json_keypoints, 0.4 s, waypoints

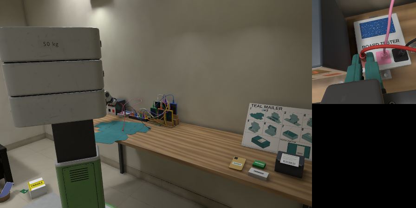R 949 -336 91, 40 -57 -72, -82 -57 0, 10. Base. Camera -1078 -88 626, 92 -30 -25, -31 -95 -3
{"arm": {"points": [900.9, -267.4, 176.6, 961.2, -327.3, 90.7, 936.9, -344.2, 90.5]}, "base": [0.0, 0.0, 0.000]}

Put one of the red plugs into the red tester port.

{"arm": {"points": [900.8, -269.8, 161.3, 958.5, -332.7, 76.4, 942.2, -344.4, 76.3]}}
